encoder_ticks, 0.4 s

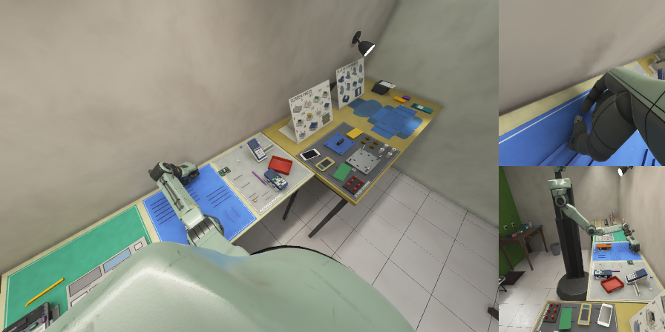R joints -82 34 63 -33 -81 64, 277 653 10, 0 0 -100, 95 31 0, 8, tips 22 37 129, 24 75 131, 8 52 90, -13 48 80. Torso joints 614. Base. Head 40 52. Camera 88 49 805, 47 40 -78, 64 -76 0
1116,2438,2768,1669,1124,2780,8,22,37,129,24,75,131,8,52,90,-13,48,80,614,0,0,2048,2505,2635

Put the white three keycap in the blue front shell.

1116,2439,2756,1668,1135,2788,7,23,37,129,24,73,131,8,52,90,-13,48,80,614,0,0,2048,2505,2635
